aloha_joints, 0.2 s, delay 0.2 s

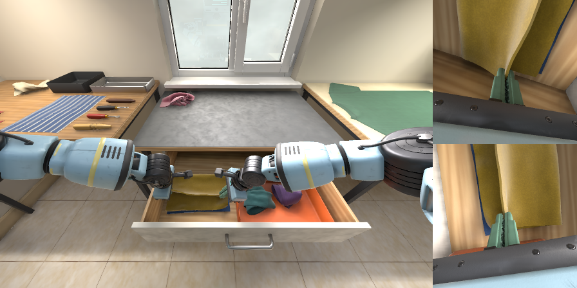R joints 124 23 -121 95 87 -32 156, 527 -26 67, 11 44 -89, 98 8 16, 2. L joints 130 31 -125 103 -110 59 -10, 541 191 72, 22 10 -97, -98 2 -22, 3. Torso joints 258. Base. Head 0 43. Camera 241 0 610, 73 0 -68, 0 -100 0
[2.271, 0.542, -2.189, 1.790, -1.924, 1.038, -0.175, 0.03, 2.166, 0.403, -2.111, 1.659, 1.516, -0.560, 2.715, 0.02, 0.258, 0.000, 0.000, 0.000, -0.001, 0.750]

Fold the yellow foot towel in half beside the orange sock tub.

[2.273, 0.544, -2.194, 1.819, -1.941, 1.051, -0.147, 0.05, 2.176, 0.400, -2.135, 1.677, 1.505, -0.540, 2.728, 0.01, 0.258, 0.000, 0.000, 0.000, 0.000, 0.751]
